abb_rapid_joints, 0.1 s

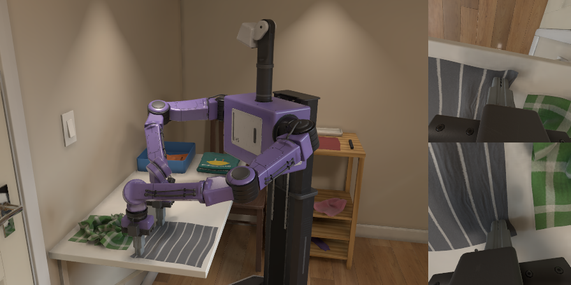R joints 92 22 65 95 -69 -78 46, 470 -51 793, 1 0 -100, 75 -67 1, 0. L joints 70 15 101 58 39 101 -121, 606 90 793, 0 0 -100, 75 -67 0, 0. Torso joints 726. Base. Camera 953 1181 1526, -48 -82 -31, -86 50 0
T_ROB_R: MoveAbsJ [91.7,22.5,65.4,95.0,-68.7,-78.2,46.3], vmax, fine, tool0;
T_ROB_R: g_MoveTo 0.0;
T_ROB_L: MoveAbsJ [69.7,14.8,100.7,57.8,39.2,101.0,-120.8], vmax, fine, tool0;
T_ROB_L: g_MoveTo 0.3;
Set_torso [725.9];
Set_base [0.0,0.0,0.0];

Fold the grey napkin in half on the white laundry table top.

T_ROB_R: MoveAbsJ [92.3,22.5,65.5,95.3,-68.0,-78.5,46.4], vmax, fine, tool0;
T_ROB_R: g_MoveTo 4.5;
T_ROB_L: MoveAbsJ [70.2,15.5,100.5,59.0,39.3,101.9,-120.7], vmax, fine, tool0;
T_ROB_L: g_MoveTo 5.0;
Set_base [0.1,0.0,0.0];
